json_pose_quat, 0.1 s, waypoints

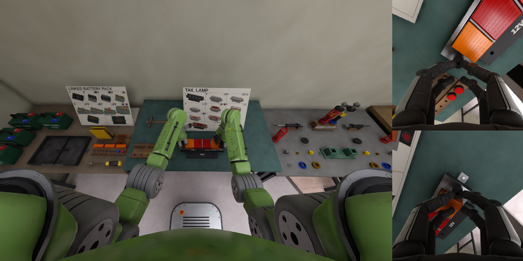R 494 -154 68, -2 4 -100, -82 -58 -1, 12, tips 18 -13 146, 18 15 147, -18 14 147, -18 -14 146. L 499 102 69, -1 4 -100, -83 -56 -1, 8, tips 19 13 146, 18 -11 146, -18 -13 146, -18 13 147. Base. Head 0 57. Camera 98 1 820, 55 0 -84, 0 -100 0
{"right": {"position": [0.494, -0.154, 0.068], "rotation": [0.013, -0.888, 0.459, 0.017], "gripper": 0.012, "thumb": [0.018, -0.013, 0.146], "index": [0.018, 0.015, 0.147], "middle": [-0.018, 0.014, 0.147], "ring": [-0.018, -0.014, 0.146]}, "left": {"position": [0.499, 0.102, 0.069], "rotation": [0.016, -0.883, 0.469, 0.015], "gripper": 0.008, "thumb": [0.019, 0.013, 0.146], "index": [0.018, -0.011, 0.146], "middle": [-0.018, -0.013, 0.146], "ring": [-0.018, 0.013, 0.147]}, "base": [0.000, 0.000, 0.000], "head": [-0.001, 0.993]}

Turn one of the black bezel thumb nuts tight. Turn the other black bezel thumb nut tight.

{"right": {"position": [0.503, -0.152, 0.062], "rotation": [0.019, -0.739, 0.673, 0.019], "gripper": 0.015, "thumb": [0.019, -0.017, 0.148], "middle": [-0.018, 0.014, 0.146], "ring": [-0.018, -0.015, 0.147]}, "left": {"position": [0.506, 0.105, 0.062], "rotation": [0.017, -0.728, 0.685, 0.019], "gripper": 0.016, "thumb": [0.019, 0.013, 0.147], "index": [0.018, -0.019, 0.149], "middle": [-0.018, -0.013, 0.147], "ring": [-0.018, 0.014, 0.147]}, "base": [0.001, 0.000, 0.000], "head": [0.000, 0.991]}
